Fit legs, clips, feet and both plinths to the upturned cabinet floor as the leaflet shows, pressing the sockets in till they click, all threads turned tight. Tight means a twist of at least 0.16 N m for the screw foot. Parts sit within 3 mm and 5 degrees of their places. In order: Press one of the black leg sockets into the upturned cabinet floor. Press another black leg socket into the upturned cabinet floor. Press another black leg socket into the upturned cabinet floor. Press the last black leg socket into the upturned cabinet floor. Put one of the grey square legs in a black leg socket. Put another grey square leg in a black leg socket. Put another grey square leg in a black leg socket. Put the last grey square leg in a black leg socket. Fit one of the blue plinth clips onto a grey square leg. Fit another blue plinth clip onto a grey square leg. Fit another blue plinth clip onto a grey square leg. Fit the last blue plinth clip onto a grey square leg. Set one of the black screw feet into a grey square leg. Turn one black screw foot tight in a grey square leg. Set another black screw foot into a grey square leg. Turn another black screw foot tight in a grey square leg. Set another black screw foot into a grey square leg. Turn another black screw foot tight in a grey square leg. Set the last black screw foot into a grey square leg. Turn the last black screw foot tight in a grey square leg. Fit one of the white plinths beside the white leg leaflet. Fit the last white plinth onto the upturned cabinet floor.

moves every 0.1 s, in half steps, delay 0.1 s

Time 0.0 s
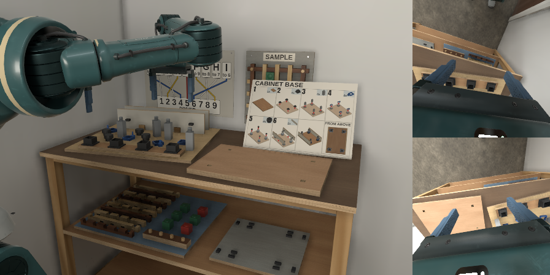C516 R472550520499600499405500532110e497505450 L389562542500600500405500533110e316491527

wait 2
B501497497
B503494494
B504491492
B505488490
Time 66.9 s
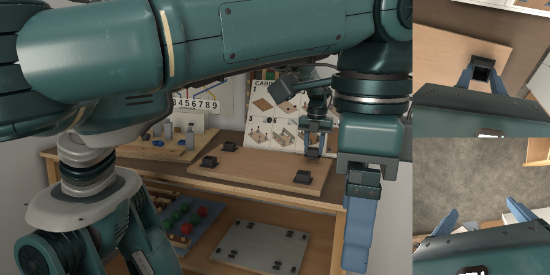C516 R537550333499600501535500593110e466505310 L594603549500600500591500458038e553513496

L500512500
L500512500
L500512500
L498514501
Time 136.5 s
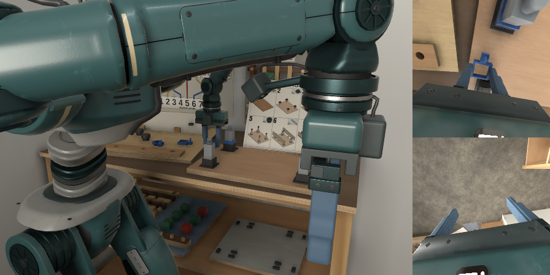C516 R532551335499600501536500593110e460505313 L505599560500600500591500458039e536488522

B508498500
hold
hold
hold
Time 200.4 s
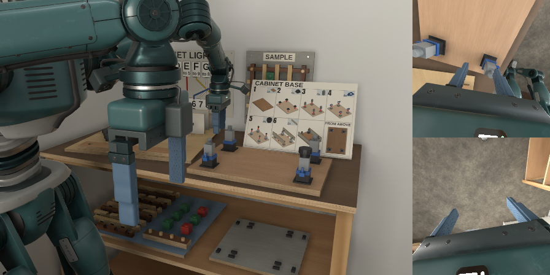C516 R480551354499600501536500593110e409505332 L507581546500600500467500406056e488491482

B454492500
B466494500
B482497500
hold
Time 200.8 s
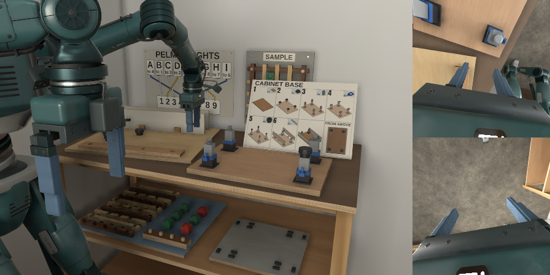C516 R460550358500600500535500594110e389505335 L486580551500600500467500406056e468491487

hold
hold
hold
hold
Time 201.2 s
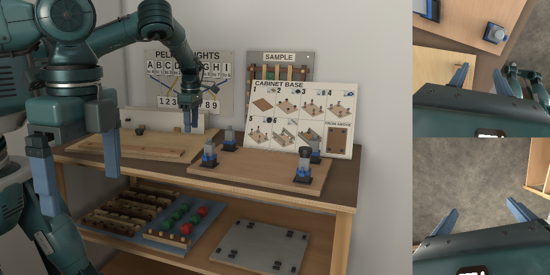C516 R459551358499600501535500594110e388505336 L486581551500600500467500406056e467491487

hold
hold
L481504514500498500500
L456508532500490500500
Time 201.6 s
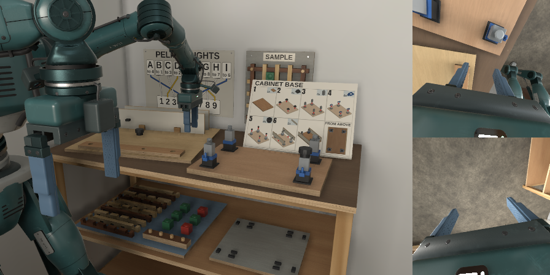C516 R459551358499600501535500594110e388505336 L485581551500600500467500406056e467491487

L431512552500472500500
L414516565500454500500
L404520572500442500500
L401520574500436500500
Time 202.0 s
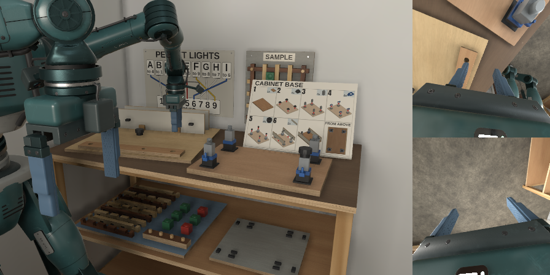C516 R459550358499600501535500594110e388505336 L470584563500600500491500400056e469492495

L399520575500432500500
L399518575501432502500
L398518574501434502500
L399518575500434500500
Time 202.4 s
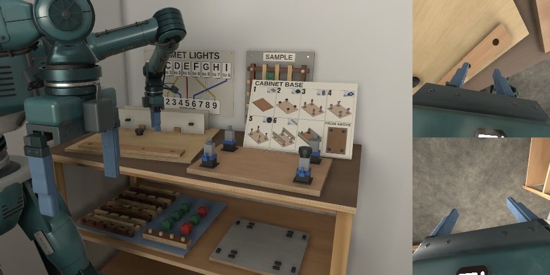C516 R459550358499600501535500594110e388505336 L448588579500600500540500408056e473495516

L401520574500434500500
L399520575501432502500
L399520575501434502500
L399518575503434500500
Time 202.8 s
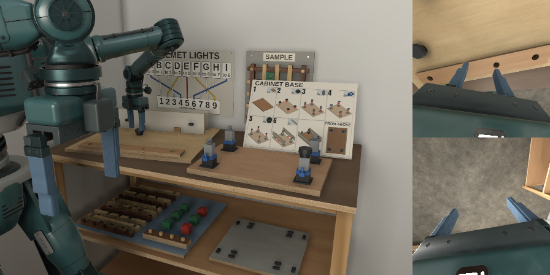C516 R459550358499600501535500594110e388505336 L426592595500600499579500439056e469501540

L401518574503434500500
L401518574500436500500
L404518569500444500500
L414516562501456502500
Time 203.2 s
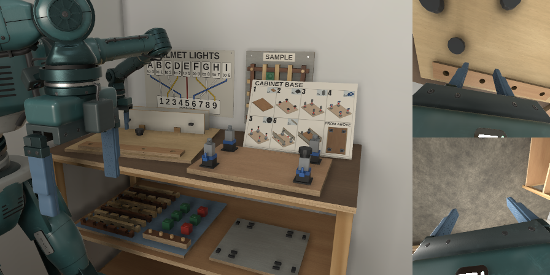C516 R459551358499600501535500594110e388505336 L405596611500600499598500482056e457508563

L437510546501474502500
L459506529503490500500
L481504514502498499500
hold
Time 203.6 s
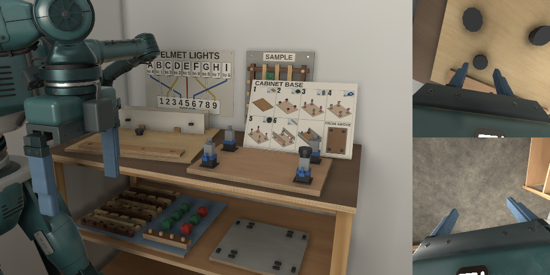C516 R459550358499600501535500594110e388505336 L393598619500600500600500499056e445512574

hold
L503500500
hold
hold
hold
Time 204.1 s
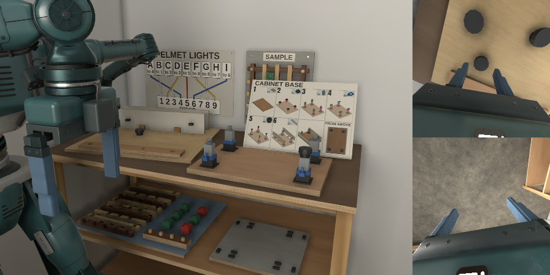C516 R459550358499600501535500594110e388505336 L393599620500600500600500499056e444512575

L500524500
L500546500
L500552500
L500542500
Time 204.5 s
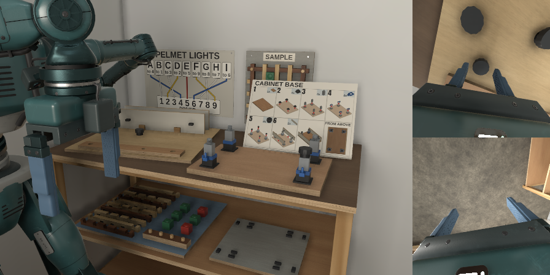C516 R459550358499600501535500594110e388505336 L393605620501600500600499499056e442513576

L500522500
hold
L500500500501500502500
L500500500501500502474
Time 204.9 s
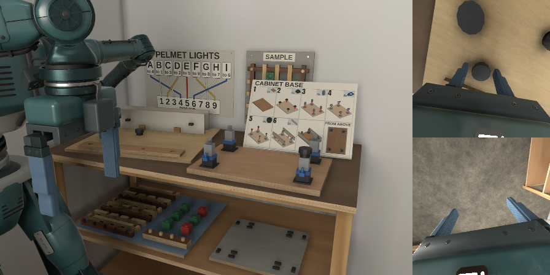C516 R459550358499600501535500594110e388505336 L393609620500600500600500499056e440513578

hold
hold
hold
hold
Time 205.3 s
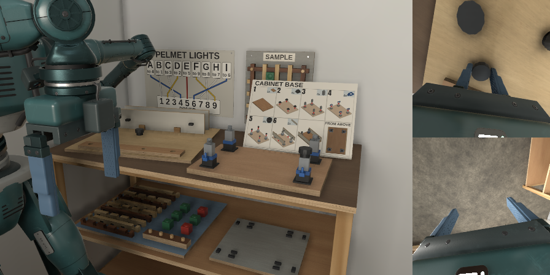C516 R459550358499600501535500594110e388505336 L393609620500600501600500499039e440513578

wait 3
L514484492500498500500
L530468481500494500500
L558462461498480501500
L581464444497466500500
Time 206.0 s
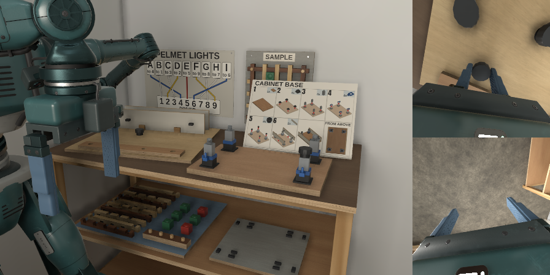C516 R459550358499600500535500594110e388505336 L397605617499600501600501502039e444512575

L596468435499452498500
L601470432500444500500
L603474431498440501500
L603474431498440501500
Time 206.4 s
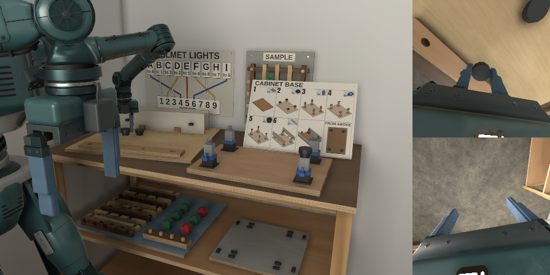C516 R459550358499600500535500594110e388505336 L418598603499600500593500538039e460505558

L602474429500440500500
L602474429499438498500
L603474431499438498500
L601476432499440498500
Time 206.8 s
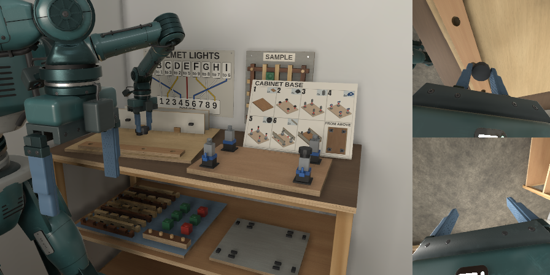C516 R459550358499600500535500594110e388505336 L439592588500600500567500574039e470498536

L603476431500440500500
L601474432498438501500
L603474431498438501500
L603474431499438498500
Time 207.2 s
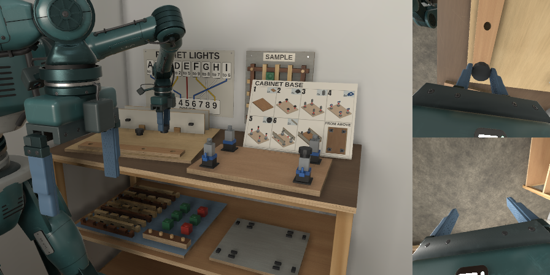C516 R459550358499600500535500594110e388505336 L461587573499600500529500596039e472494512

L603474431499440498500
L601474432500440500500
L603474431500438500500
L601476432500440500500
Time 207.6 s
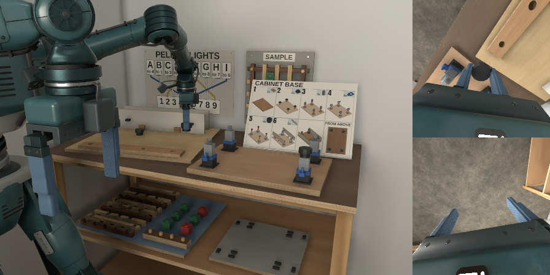C516 R459550358499600500535500594110e388505336 L483581558499600500485500599039e470495493

L595482437500450500500
L587488442499462498500
L563498457499478498500
L538506475
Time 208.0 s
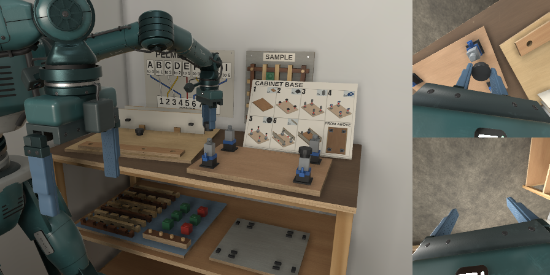C516 R459551358499600500535500594110e388505336 L503577545499600499454500589039e468498484

L519508489
hold
hold
hold
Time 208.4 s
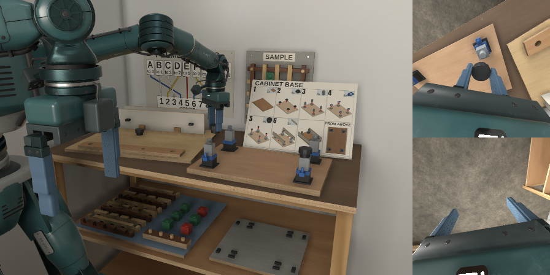C516 R459550358499600501535500594110e388505336 L506579543500600499452501588039e468500483

hold
L488504494500498500500
L478508486
L476512483502500499500e489496478
L481516487e491494484
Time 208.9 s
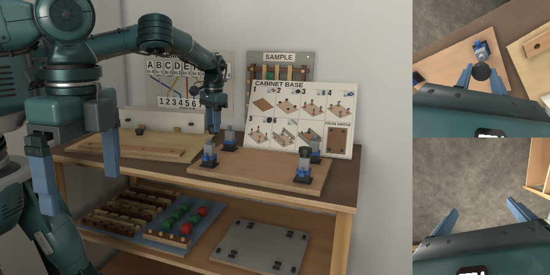C516 R459550358499600501535500594110e388505336 L504580541500600499451501587039e467500481

L490516493e497502492
L498516497
L500516500
L500516500
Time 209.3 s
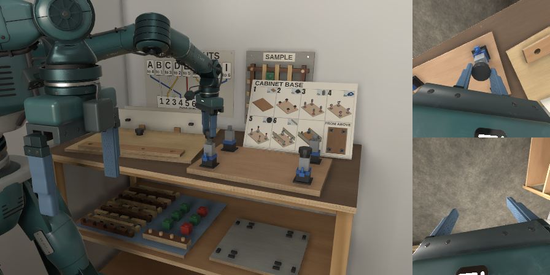C516 R459550358499600501535500594110e388505336 L501583540500600500452500588039e466500479

L500516500
L500514500
L500508500
L500506500
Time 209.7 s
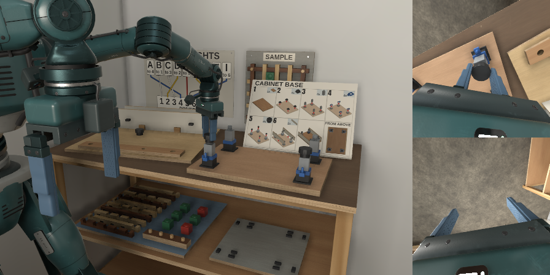C516 R459550358499600501535500594110e388505336 L501586540500600500452500588039e466502480

hold
hold
L500506500500544500500
L500506500500590500500
L500506500500608500500e500488507
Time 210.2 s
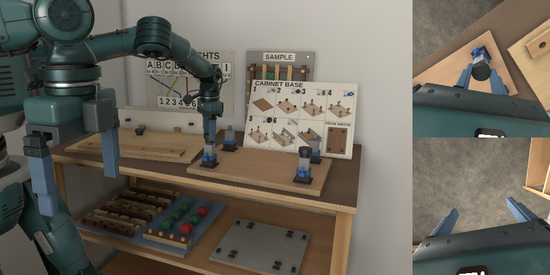C516 R459551358499600501535500594110e388505336 L501586540500600500472500596039e467502480

L500506500500610500500
L500506500500612500500
L500506500500612500500
L500506500500612500500e501482512
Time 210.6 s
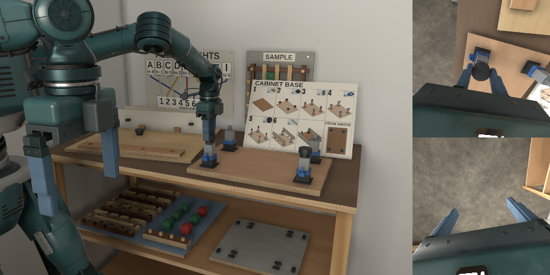C516 R459550358499600501535500594110e388506336 L501586540500600500549500587039e467499481

L500506500500612500500
L499506498500612500500
L499506498498612501500
L499506498498612501500
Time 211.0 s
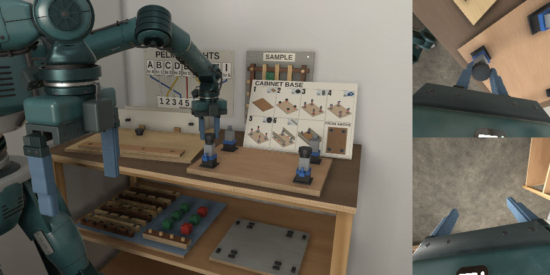C516 R459550358499600501535500594110e388505336 L501586540501600500597499524039e467496483

L499506498500610500500
L499506498500610500500e500480517
L499506498498612501500
L499506498498612501500
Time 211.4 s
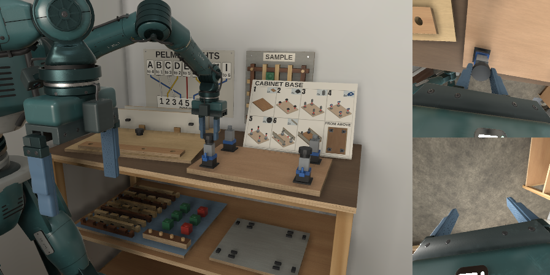C516 R459551358499600501535500594110e388505336 L501586540501600500584500446039e466492486

L499506498498612501500
L497506500500612500500
L497506500500612500500
L497506500498612501500e499474530
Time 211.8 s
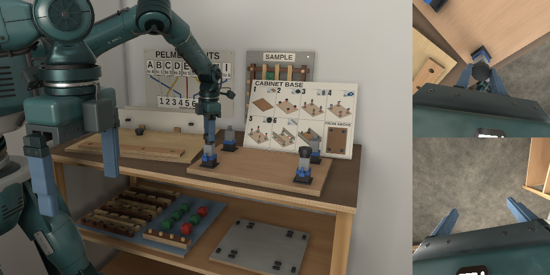C516 R459550358499600501535500594110e388505336 L501586540501600500518500402039e466488489

L500506500498612501500
L500506500498610501500
L498506501500612500500e499484526
L498506501500612500500e498490518
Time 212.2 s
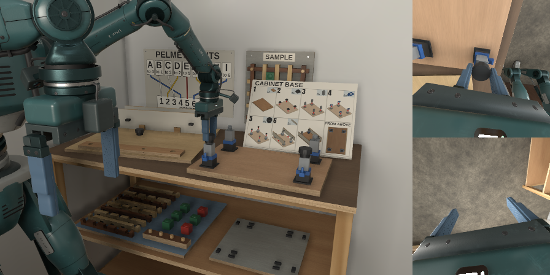C516 R459550358499600501535500594110e388505336 L501586540500600500441500419039e466482495

L498506501500612500500e501498509
L498506501500612500500
L498506501500596500510
L498506501500520500500
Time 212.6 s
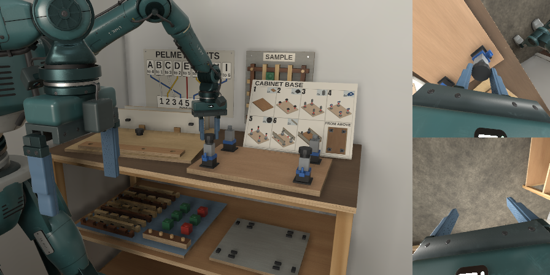C516 R459550358499600501535500594110e388505336 L501586539501600500401501486039e465480498

L500504500500438500500
L500500497500396500500
L502500499500388500500
L501500502500388500500
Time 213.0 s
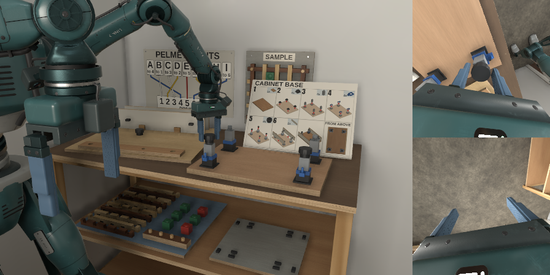C516 R459551358499600501535500594110e388505336 L501587539501600500416501446049e466482496

L500500500500386500500
L500500500500386500500
L500500500500386500500
L500500500500388500500
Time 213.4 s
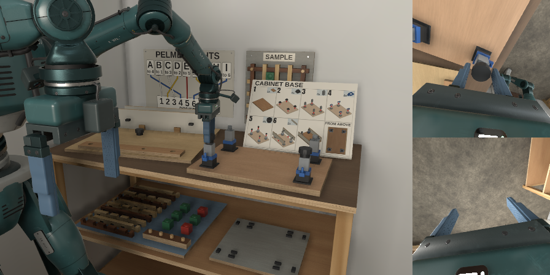C516 R459550358499600501535500594110e388505336 L501587540500600500484500401049e466488490

L500500500500388500500
L498500501500388500500
L500502500500388500500
L500502500500386500500
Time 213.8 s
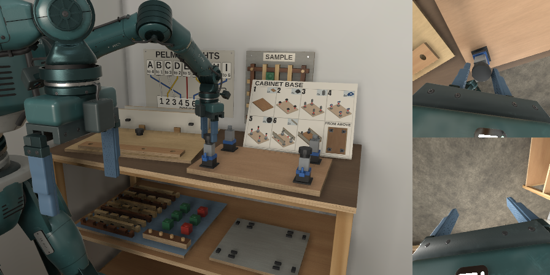C516 R459550358499600501535500594110e388505336 L501587540500600500562500421049e467493486

L500500500500388500500
L499500498500388500500
L500500500500386500500
L500500500500388500500e502510499
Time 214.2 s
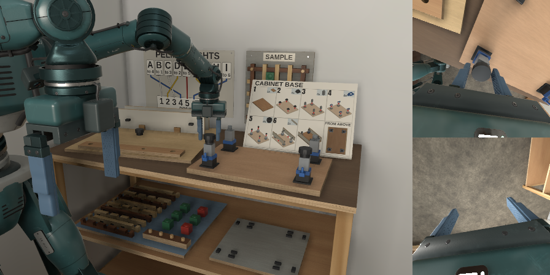C516 R459550358499600501535500594110e388505336 L501587539500600500600500493049e467497482

L500500500500388500500
L500500500500386500500
L500500500500388500500
L500500500500388500500
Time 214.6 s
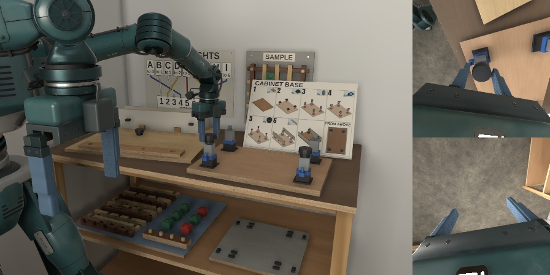C516 R459550358499600501535500594110e388505336 L501587540500600500572500569049e467500481

L500502500498386501500
L501500502500386500500
L500500500500386500500e499508496
L499500498500386500500
